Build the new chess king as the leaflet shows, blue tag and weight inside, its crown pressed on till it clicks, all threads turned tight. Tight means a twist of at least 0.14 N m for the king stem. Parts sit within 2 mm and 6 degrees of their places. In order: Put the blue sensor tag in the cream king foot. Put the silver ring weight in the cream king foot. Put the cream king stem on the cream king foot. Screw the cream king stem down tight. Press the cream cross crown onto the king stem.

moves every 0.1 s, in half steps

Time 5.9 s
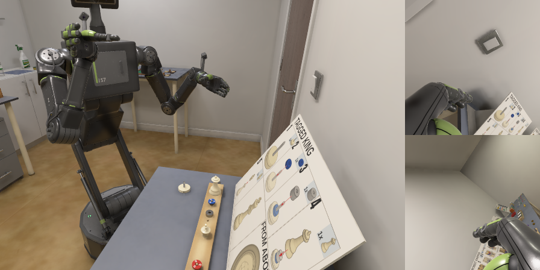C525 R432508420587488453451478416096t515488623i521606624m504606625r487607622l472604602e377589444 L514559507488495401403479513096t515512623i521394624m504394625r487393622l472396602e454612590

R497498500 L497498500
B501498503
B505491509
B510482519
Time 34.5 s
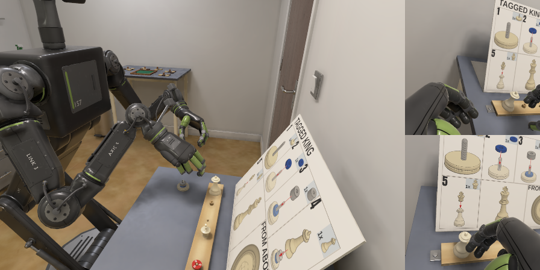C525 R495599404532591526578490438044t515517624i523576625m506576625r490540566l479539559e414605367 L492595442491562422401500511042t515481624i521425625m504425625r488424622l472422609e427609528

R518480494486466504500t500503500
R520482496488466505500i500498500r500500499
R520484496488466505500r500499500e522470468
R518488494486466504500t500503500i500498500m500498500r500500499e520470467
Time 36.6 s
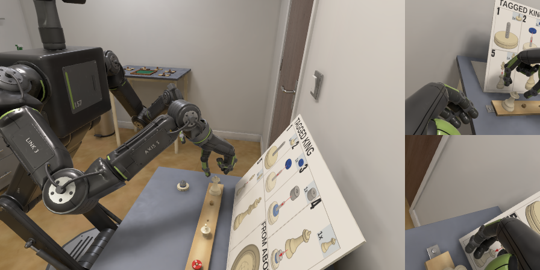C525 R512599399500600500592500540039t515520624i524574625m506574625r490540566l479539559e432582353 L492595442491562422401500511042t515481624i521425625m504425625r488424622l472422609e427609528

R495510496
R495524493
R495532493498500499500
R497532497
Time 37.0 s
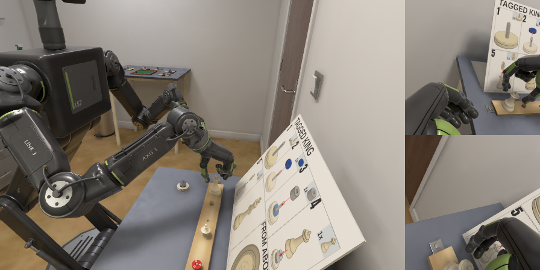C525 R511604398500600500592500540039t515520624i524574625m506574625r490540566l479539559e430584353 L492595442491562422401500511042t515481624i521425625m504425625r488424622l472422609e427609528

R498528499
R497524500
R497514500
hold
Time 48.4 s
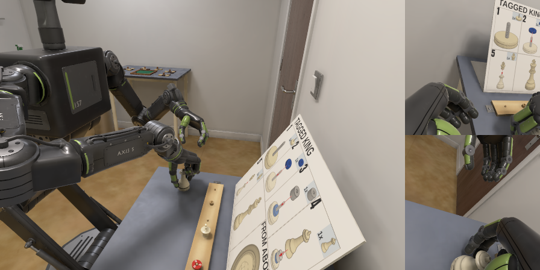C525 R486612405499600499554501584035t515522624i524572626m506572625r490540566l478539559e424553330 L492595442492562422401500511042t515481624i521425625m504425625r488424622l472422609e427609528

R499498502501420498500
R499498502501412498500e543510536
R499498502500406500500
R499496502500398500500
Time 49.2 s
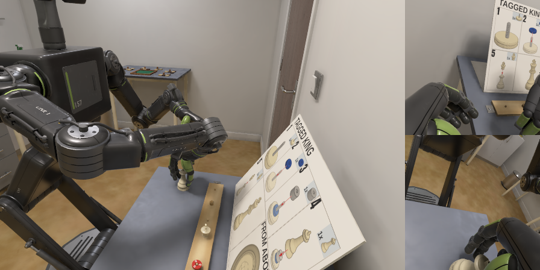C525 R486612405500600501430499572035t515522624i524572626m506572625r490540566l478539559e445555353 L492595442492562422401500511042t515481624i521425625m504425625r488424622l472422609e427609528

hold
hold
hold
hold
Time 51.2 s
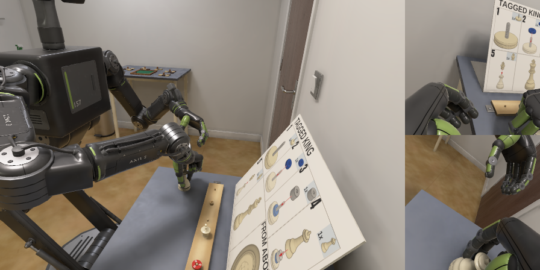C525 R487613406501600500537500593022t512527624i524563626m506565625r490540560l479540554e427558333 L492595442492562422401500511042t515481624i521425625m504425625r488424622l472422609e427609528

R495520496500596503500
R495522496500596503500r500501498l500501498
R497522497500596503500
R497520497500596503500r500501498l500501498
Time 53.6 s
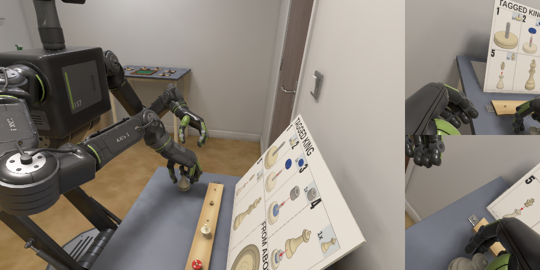C525 R487612405498600499598502521036t514521624i524573626m506572625r490541562l478540555e427562335 L492595442491562422401500511042t515481624i521425625m504425625r488424622l472422609e427609528

R499498502501404498500
R500496500501414498500t501500500r500499503l501499502
R500496500501420498500l500500501
R500498500501420498500l500501501e508476499
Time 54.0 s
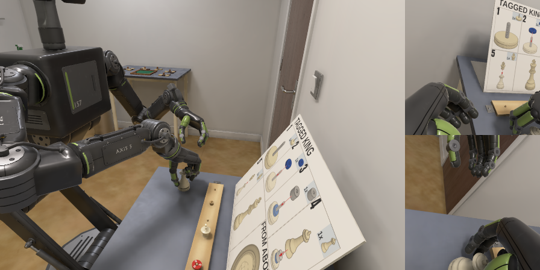C525 R487612405499600499566501575036t515521625i524573626m506572625r490540566l479538558e423556330 L492595442491562422401500511042t515481624i521425625m504425625r488424622l472422609e427609528

R500496500503422500500
R500496500503422500500l500501501
R499498502501416498500
R497498503500408500500e549508544
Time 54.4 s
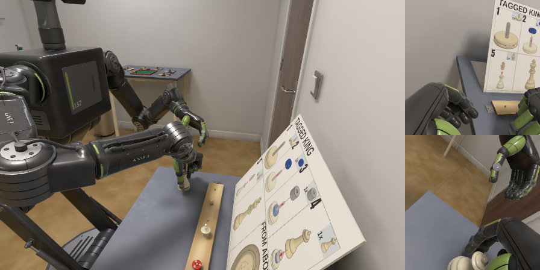C525 R487612405500600500512500599036t515521625i524573626m506572625r490540566l478539559e428556334 L492595442492562422401500511042t515481624i521425625m504425625r488424622l472422609e427609528

R497498503500400500500
R500498503500392500500
R499500502500388500500
R499498502498386499500e567488591
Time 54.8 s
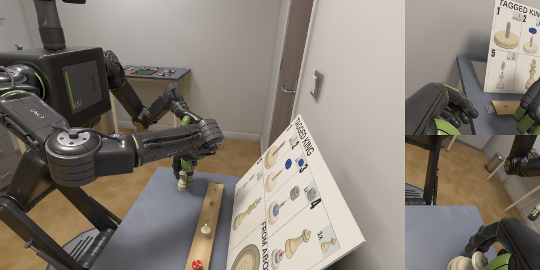C525 R487612405500600501446499584036t515521625i524573626m506572625r490540566l478539559e441557348 L492595442492562422401500511042t515481624i521425625m504425625r488424622l472422609e427609528

R497498500498414499500
R497496500498460499500
hold
hold
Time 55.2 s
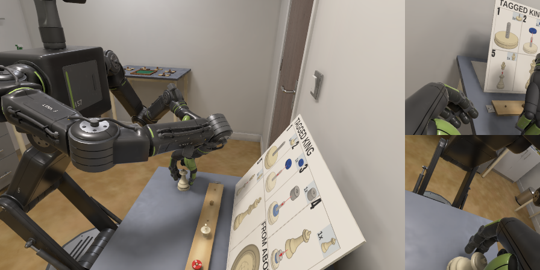C525 R487611405500600501418500558036t515521625i524573626m506572625r490540566l478539559e447555356 L492595442491562422401500511042t515481624i521425625m504425625r488424622l472422609e427609528

R498500499499500502500
hold
Rt500506500i500494500m500495500
hold
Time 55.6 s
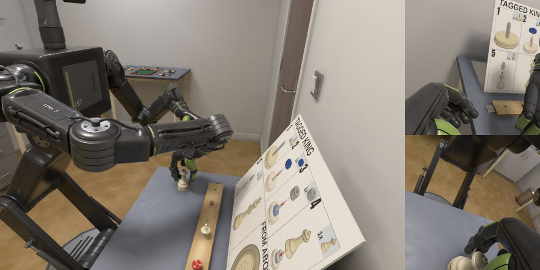C525 R487612405499600500418499558030t515524625i524569626m506570626r490540566l478539559e447555357 L492595442491562422401500511042t515481624i521425625m504425625r488424622l472422609e427609528

R498498499t500506500i500494500m500495500
Rt500505500i500494500m500495500
R498500499t500505500i500494500m500495500
R497510500t500500499i500499500m500494500
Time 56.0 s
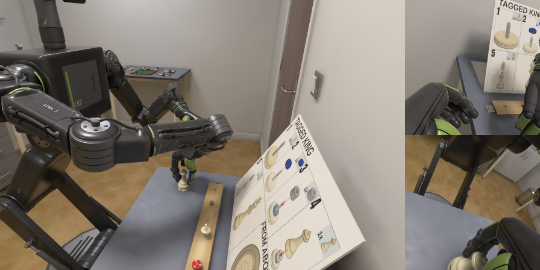C525 R487612405499600500418499558022t515528625i524565626m506564626r490540566l478539559e447555357 L492595442491562422401500511042t515481624i521425625m504425625r488424622l472422609e427609528

R497520500500510500500t500503499i499497499m500499499
R498522499498542499500t501515496i499492498m500495498r500500498l501500499
R500516497498576499500t503527492i498487496m500490495r500500497l501500497
R498514496500592500500t504533488i497484495m499486494
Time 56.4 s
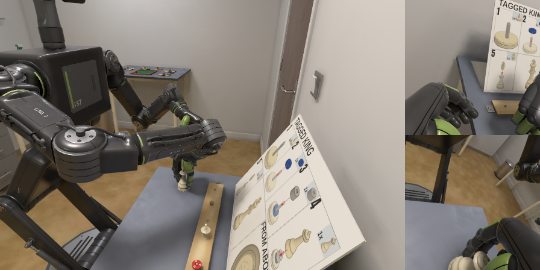C525 R487613406500600500445500584023t514527624i525564626m506565626r490540564l479539557e443558351 L492595442491562422401500511042t515481624i521425625m504425625r488424622l472422609e427609528

R498516496502596501500r500500497l501500497
R498518499500596500500t506531489r500500497
R498518499500596500500t505530489r500500497l501501498
R498518499500596500500r500500497l500500498
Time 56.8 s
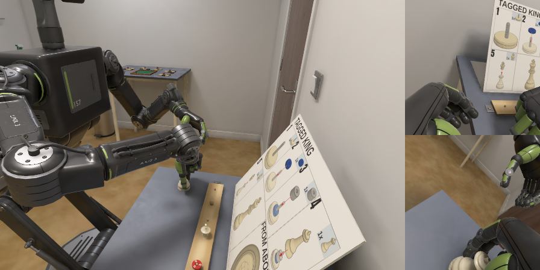C525 R487613405500600500512500599022t513527624i524564626m505565626r490540561l479540554e430559337 L492595442492562422401500511042t515481624i521425625m504425625r488424622l472422609e427609528

R497518497500596500500
R497518497502596501500r500501497l500500498
R497520500502594501500
R497520500500596503500
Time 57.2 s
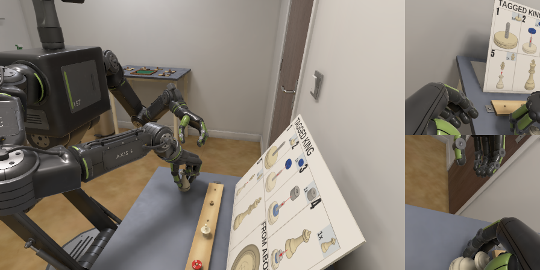C525 R487613405500600500573500569022t511527624i524564626m505565625r490541558l479540552e422558330 L492595442492562422401500511042t515481624i521425625m504425625r488424622l472422609e427609528

R497518500500596503500r500501499l500501499
R498518499500596503500
R498520499499596502500
R498520499499598502500r500501499l500501499
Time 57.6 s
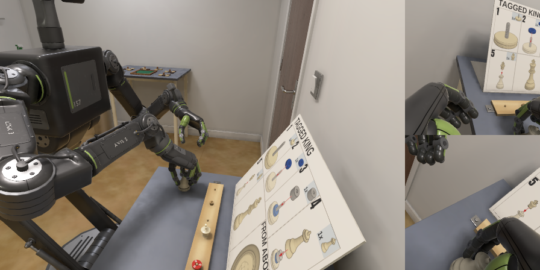C525 R487613405500600500600500506022t510527624i524563626m505565625r490541557l478541551e425565334 L492595442492562422401500511042t515481624i521425625m504425625r488424622l472422609e427609528

R498520499500598503500
R498520499500596503500
R498520499500596503500
R498520499500592503500
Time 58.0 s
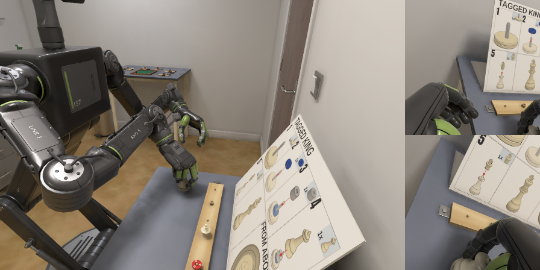C525 R488613405501600501580500440022t509527624i524563625m505565625r490542556l478542551e434574349 L492595442492562422401500511042t515481624i521425625m504425625r488424622l472422609e427609528

R496520499500562503500
hold
hold
hold
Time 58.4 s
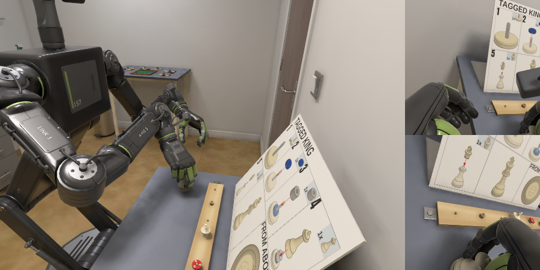C525 R488613405501600501568500427021t508528624i524563625m505565625r490542556l478542551e437577355 L492595442492562422401500511042t515481624i521425625m504425625r488424622l472422609e427609528

R498498499499500502500t505517496i499492498m500492497
R496496499t500502500i500499500m500499500
R497494497500500503500t499498500i500502500m500502500e505488497
R496490499500494503500t499496500i499504500m500505500e505480488
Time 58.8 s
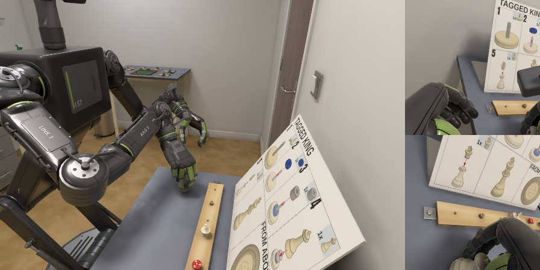C525 R487612405499600500568500427025t508526624i524565626m505567626r490542556l478542551e438576355 L493595442491562422401500511042t515481624i521425625m504425625r488424622l472422609e427609528

R497490500500454500500t502493500i500509500m500508500r500499502l500499501e487472457
R497494500501412498500t504495500m501505500r500499504l500499503e461464425
R497498497500392500500t505498500i500504499l501498506
R497496497500386500500t504500500r500499506
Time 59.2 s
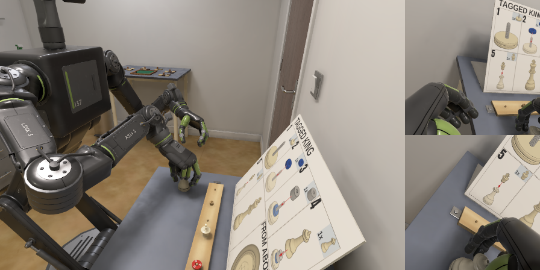C525 R487612405499600499598501481037t512521624i524572625m506572626r490541560l479540555e432569343 L492595442492562422401500511042t515481624i521425625m504425625r488424622l472422609e427609528

R497496500501384498500l500500502
R499496502501386498500t502501500r500500504l500500502e454446440
R499498502501398498500r500500502
R500496500501412498500r500500502l501499502
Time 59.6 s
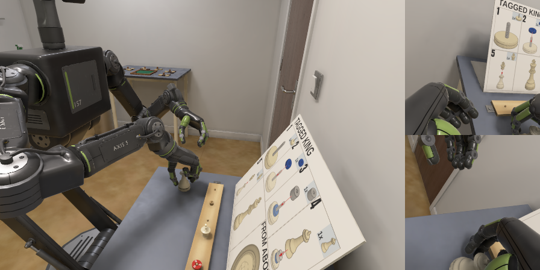C525 R487612405499600499583502556036t515521624i524572625m506572626r491540565l479539558e423559331 L492595442491562422401500511042t515481624i521425625m504425625r488424622l472422609e427609528

R500496500501418498500l500500502
R500496500503420500500
R500496500503422500500l500500501
R502496501501420498500
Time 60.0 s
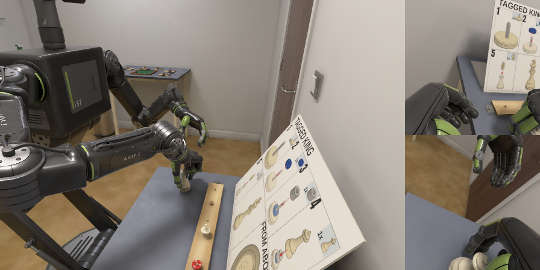C525 R487612405499600499539501592036t515521624i524572625m506572626r491540566l479539560e424557331 L492595442491562422401500511042t515481624i521425625m504425625r488424622l472422609e427609528

R500498503501410498500e545500536
R497498503500402500500
R499496502500396500500
R497498503500390500500
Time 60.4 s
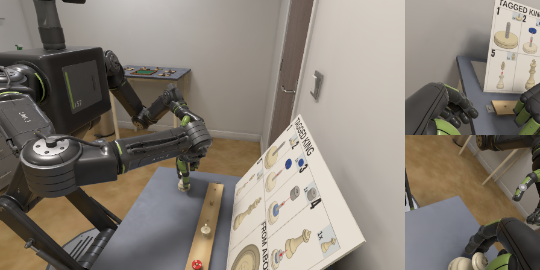C525 R487612405500600500467500594036t515521624i524572625m506572626r491540566l479539560e435558341 L492595442491562422401500511042t515481624i521425625m504425625r488424622l472422609e427609528

R497498503500386500500e569492588
R497498500500394500500
R498498499498432499500
R497500500497474500500
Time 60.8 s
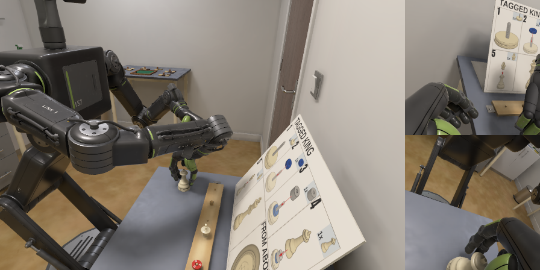C525 R487612405500600501419499558036t515521624i524572625m506572626r491540566l479539560e446556356 L492595442491562422401500511042t515481624i521425625m504425625r488424622l472422609e427609528

hold
hold
R498498499t500504500i500496500m500494499
R498498499
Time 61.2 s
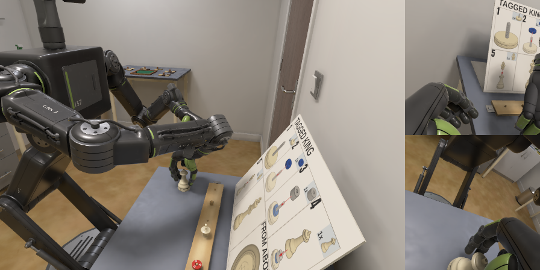C525 R487612405499600500419499558031t515523624i524570625m506569625r491540566l479539560e447556357 L492595442491562422401500511042t515481624i521425625m504425625r488424622l472422609e427609528

R500498497t500504500i500496500m500495500
Rt500504500i500496500m500496500
R498500499i500496500m500496500
R497506500t500503500i500496500m500495500
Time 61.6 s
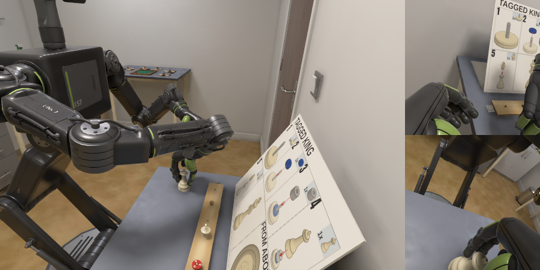C525 R487612405499600500419499558023t515527624i524566625m506565625r491540566l479539560e447556357 L492595442491562422401500511042t515481624i521425625m504425625r488424622l472422609e427609528

R497516500500506500500t500499500i500496500m500501500
R498518499500538500500t500506499i500499500m500498499
R497516497500574500500t502518495i499495498m500493497r500500497l500500498
R498512496500592500500t503529490i498489496m499488495l501500497
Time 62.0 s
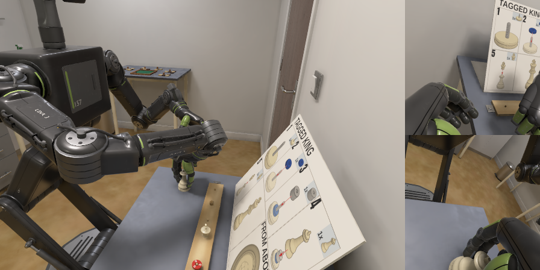C525 R487613405500600500444500583024t514526624i524565625m506565625r491540564l479539559e443559351 L492595442491562422401500511042t515481624i521425625m504425625r488424622l472422609e427609528

R498514496500596500500t504530489i498488496m499486494r500500497
R497516497500596500500t504529490r500500497l501501497
R497518497500596500500t504528490m500485494
R497518497499596502500r499500497l500500498
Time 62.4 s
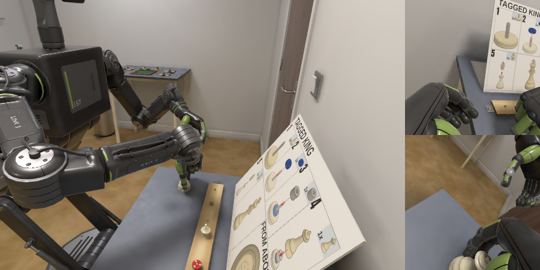C525 R488613405500600500510500599023t514527624i524565625m506566625r491540561l479540555e430561337 L492595442492562422401500511042t515481624i521425625m504425625r488424622l472422609e427609528

R496520499499596502500t505528490r499500497l500500498
R496520499499596502500
R496518499502596501500t504528490r500501497l500501498
R496520499502594501500
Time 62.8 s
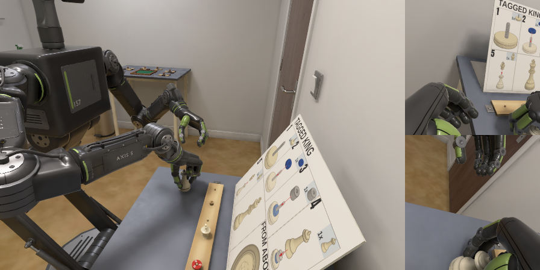C525 R488614405500600500572500570023t513527624i525564625m506566625r490540558l478540553e422559330 L492595442492562422401500511042t515481624i521425625m504425625r488424622l472422609e427609528

R494520500500594503500
R496520499500596503500r500501499l500501499
R497518500500598503500
R497520500500598503500
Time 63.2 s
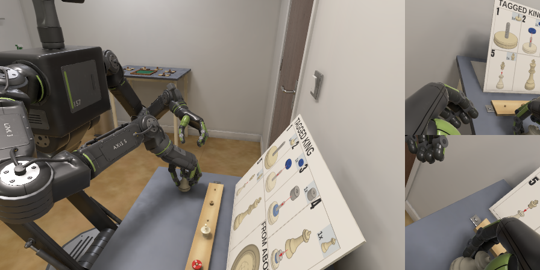C525 R487614405500600501600500507023t512527624i524564624m506566625r490541557l478541551e424566334 L492595442492562422401500511042t515481624i521425625m504425625r488424622l472422609e427609528

R497520500500596503500r500502499
R498520499500596503500
R498520499500596503500
R497520500499594504500
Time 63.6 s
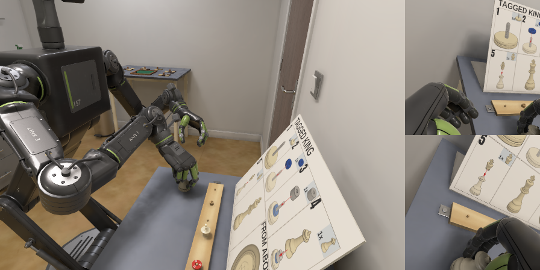C525 R488614405501600501581499442023t511527624i524563624m506566625r490543556l478542551e433575348 L492595442492562422401500511042t515481624i521425625m504425625r488424622l472422609e427609528

R496518499499566504500
hold
R496520499500506503500
hold
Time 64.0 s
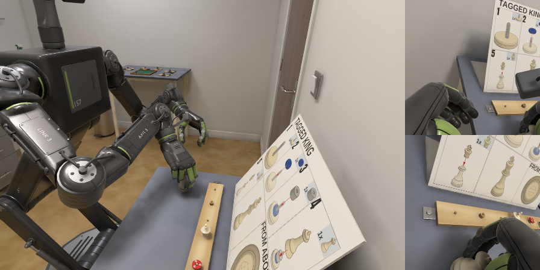C525 R488614405501600500568499426023t510527624i524563624m506566625r490543556l478542551e436579356 L492595442492562422401500511042t515481624i521425625m504425625r488424622l472422609e427609528

R500500497500500500500t506524492i498491497m500487495
R498498499t502510498i499496499m500495498
R497500497500500503500t499499500i500501500m500501500e504488495
R494494500t499497500i500502500m500503500e508480494
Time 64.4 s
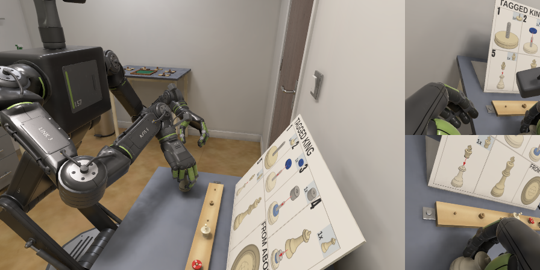C525 R488613405500600500568500426025t510526624i525565625m506567625r490543556l478542551e437578356 L493595442491562422401500511042t515481624i521425625m504425625r488424622l472422609e427609528

R494488500500498500500t499495500i500504500m500505500e508478491
R497488500500462500500t502495500i500506500m500506500r500498504l500499501e491472464
R498494499500418500500t503497500m500503500l501497503e467464427
R497496497500394500500t504499500i499503500r500498507l501498505
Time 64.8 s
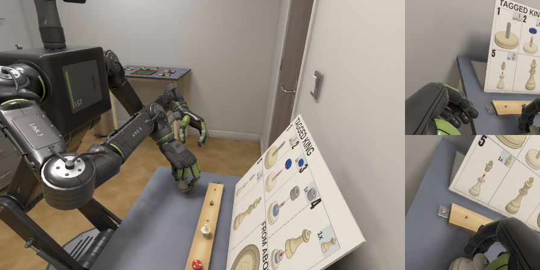C525 R487612405499600500591500458036t512521624i525571625m506572625r490541560l479539554e435571348 L492595442491562422401500511042t515481624i521425625m504425625r488424622l472422609e427609528

R496496499500388500500t503500501i499501501
R497496500501386498500r500500504l500500502e440456425
R499498502501386498500r500500502l500500502
R499496502501396498500r500500502e470448458
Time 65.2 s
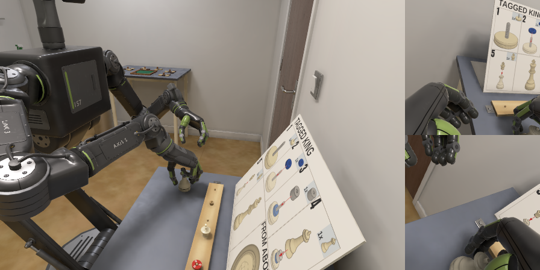C525 R487612405499600499593502538036t515521625i524572626m506572625r490540565l479539557e424563333 L492595442492562422401500511042t515481624i521425625m504425625r488424622l472422609e427609528

R500496500501408498500l500500502
R501496498501416498500l500500502
R500496500503420500500
R500496500503422500500
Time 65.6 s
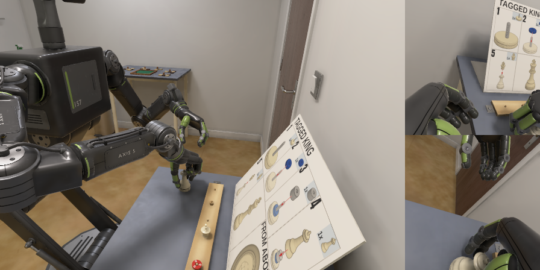C525 R487612405499600500554501584036t515521625i524572626m506572625r490540566l478539559e423556330 L492595442491562422401500511042t515481624i521425625m504425625r488424622l472422609e427609528

R500496500501420498500
R499498502501412498500e538508532
R497498503500404500500
R500498503500396500500
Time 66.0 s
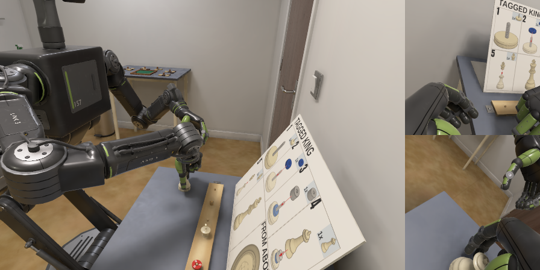C525 R487612404500600500491500600036t515521625i524572626m506572625r490540566l478539560e431557337 L492595442492562422401500511042t515481624i521425625m504425625r488424622l472422609e427609528

R499498502500390500500e570498575
R497498503500388500500
R497498503498390499500
R499498502498424499500
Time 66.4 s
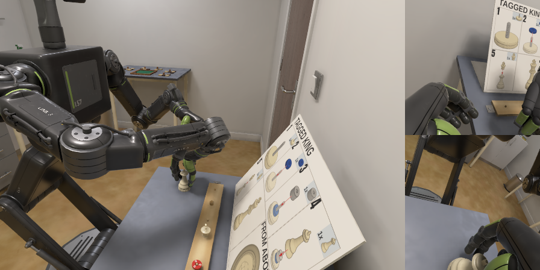C525 R487612405500600501423499564036t515521625i524572626m506572625r490540566l478539560e444557353 L492595442491562422401500511042t515481624i521425625m504425625r488424622l472422609e427609528

R498498499497468500500
R497500497497492500500
hold
Rt500505500i500495500m500497500
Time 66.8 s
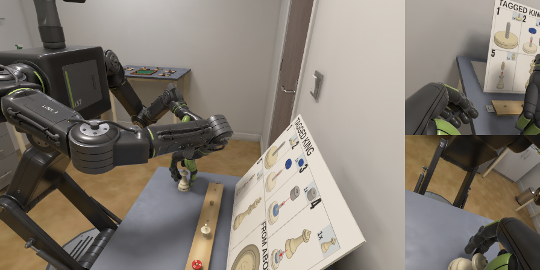C525 R487612405500600500418499558035t515521625i524572626m506572625r490540566l478539560e447556357 L492595442491562422401500511042t515481624i521425625m504425625r488424622l472422609e427609528

R498498499t500506500i500494500m500495500
R500498497t500506500i500494500
Rt500506500i500494500m500495500
Rt500505500i500494500m500495500
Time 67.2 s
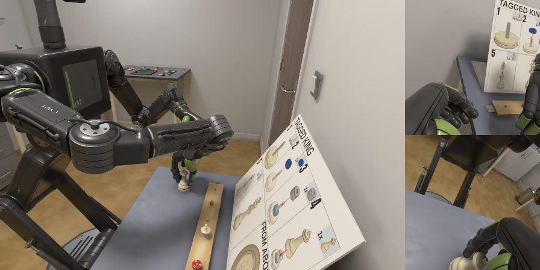C525 R488612405500600500419500558023t515528625i524565626m506566625r490540566l478539560e447556357 L492595442491562422401500511042t515481624i521425625m504425625r488424622l472422609e427609528

R497510500t500500499i500499499m500495500
R497522500500502500500t501505499i499496499m500499500
R498524499500532500500t502517496i499491498m500495498r500500499l501500499
R500518497500570500500t503528491i498486496m499490495r500500497l501500497
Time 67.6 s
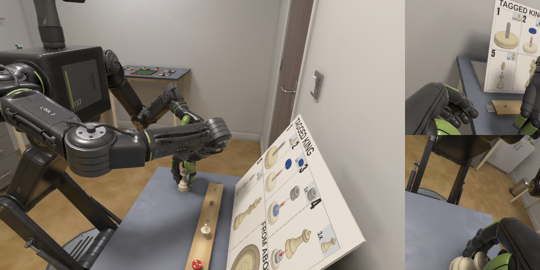C525 R488613405500600500429500570023t514527625i525564626m507566626r490540565l479539559e445558356 L492595442492562422401500511042t515481624i521425625m504425625r488424622l472422609e427609528

R497514497500590500500t504533488i497482494m499486494
R497516497500594500500r500500497l501500497
R498518499500596500500r500500497l501500497
R498518499500596500500
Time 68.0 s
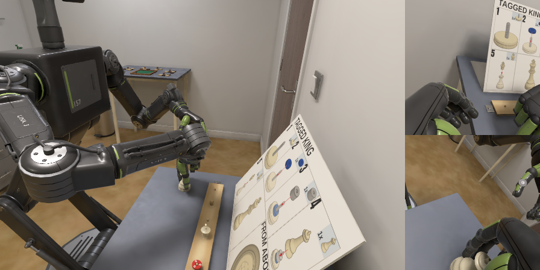C525 R487613405500600500489500599022t512528624i525564626m506566626r491540561l480539555e434561341 L492595442491562422401500511042t515481624i521425625m504425625r488424622l472422609e427609528

R498516499500596500500r499500497l500500498
R498518499502596501500
R498518499502596501500r500501497l500501498
R497518497502596501500
